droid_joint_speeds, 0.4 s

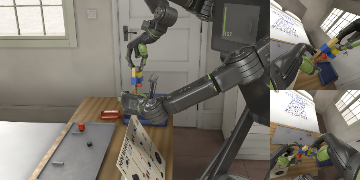R joints 117 23 -120 107 -94 95 -33, 460 -150 376, 6 0 -100, 36 -93 2, 18, tips 15 30 124, 24 59 125, 7 66 125, -10 43 56, -22 42 51. L joints 71 3 -112 39 11 58 144, 481 -130 270, -69 -68 -24, -70 72 -2, 54, tips 15 -13 124, 24 -82 125, 7 -81 125, -10 -40 66, -21 -39 59. Torso joints 426. Base. Camera 1097 786 712, -52 -78 -35, -83 56 -3

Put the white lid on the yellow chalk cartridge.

[-0.03, -0.01, -0.01, -0.01, -0.02, -0.01, 0.01, 0.98, 0.000, 0.000, 0.000, 0.000, 0.000, 0.000, 0.000, 0.000, 0.000, 0.000, 0.000, 0.000, 0.000, 0.000, 0.000, 0.00, -0.01, 0.00, -0.01, 0.00, 0.01, 0.00, 0.44, 0.000, 0.000, 0.000, 0.000, 0.000, 0.000, 0.000, 0.000, 0.000, 0.000, 0.000, 0.000, 0.000, 0.000, 0.000, 0.000, 0.000, 0.000, 0.000]
